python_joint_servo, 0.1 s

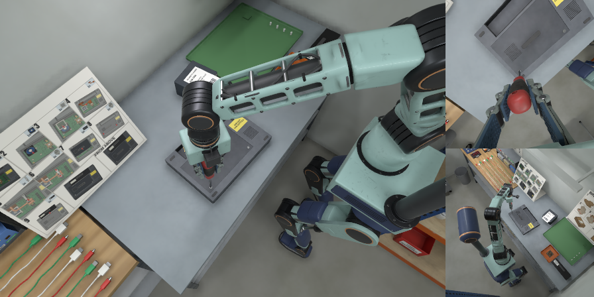R joints -62 26 -21 91 10 65 69, 380 367 191, -1 -1 -100, -51 -86 1, 31. Torso joints 354. Base. Camera 177 574 884, 27 -36 -89, -79 -61 0
arm.servo_j([-1.085, 0.450, -0.369, 1.595, 0.175, 1.139, 1.207])
arm.gripper.move(0.031)
torso.move(0.354)
base.move(0.000, 0.000, 0.000)

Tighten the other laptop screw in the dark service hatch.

arm.servo_j([-1.183, 0.467, -0.496, 1.599, 0.231, 1.138, 1.664])
arm.gripper.move(0.022)
